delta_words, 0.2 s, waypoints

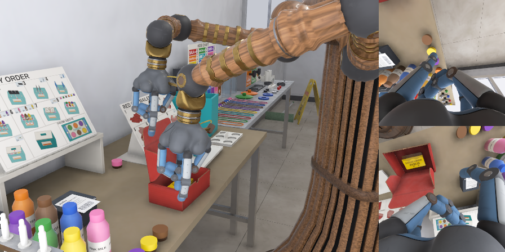R -122 317 1080, -12 99 -1, -98 -12 -12, 0, tips 0 35 115, 70 0 179, 0 -7 139, -70 0 179. L -25 418 844, -12 99 -2, 98 12 13, 0, tips 0 -35 114, 30 0 190, 0 8 139, -47 0 179. Base. Camera 1377, 0 29 96, 100 0 0

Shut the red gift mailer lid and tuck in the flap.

R left 1 away 1t500499507i500500500m500494490r500500500 L left 1 away 1t500501506i507500501m501507490r499500501 B498506493
